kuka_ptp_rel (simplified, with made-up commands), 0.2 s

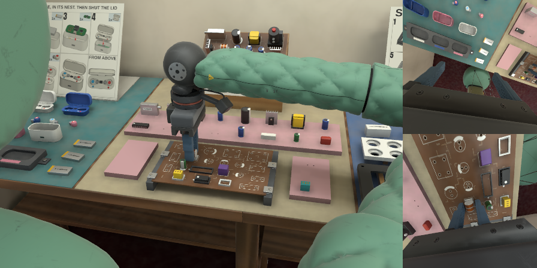R joints 90 40 -86 117 -89 93 -6, 666 -83 865, 0 0 -100, -99 12 0, 25. L joints 92 54 -63 111 102 -116 60, 679 293 1086, 0 0 -100, 0 -100 0, 110. Torso joints 500. Camera -57 -213 1350, 85 12 -52, 12 -99 -4

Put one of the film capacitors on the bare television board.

R: PTP_REL {A1 0.57, A2 -0.09, A3 0.49, A4 -0.06, A5 0.77, A6 0.57, A7 0.07}
